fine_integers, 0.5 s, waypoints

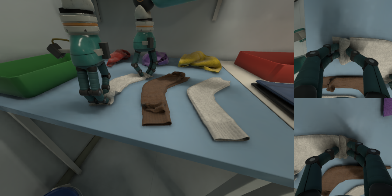R 571 -164 18, 1 0 -100, 21 -98 1, 19, tips 0 -18 145, 12 18 147, -12 17 147. L 443 8 19, 1 0 -100, 92 -38 1, 14, tips 0 15 146, 12 -17 146, -12 -15 147. Base. Head -20 35. Camera 182 -30 175, 77 -28 -58, -34 -94 0
57138,-16351,1762,31188,3361,103,1903,0,-1847,14479,1152,1802,14662,-1152,1729,14659,44281,758,1854,26104,17419,69,1428,0,1537,14566,1151,-1717,14620,-1152,-1484,14651,0,0,0,-3492,6188

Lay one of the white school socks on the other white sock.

56938,-15675,1543,31233,3434,92,223,0,-956,14534,1152,914,14670,-1152,849,14667,44871,446,1840,26020,17361,180,19,0,551,14573,1151,-972,14621,-1151,-560,14656,28,-30,-1,-3363,6142
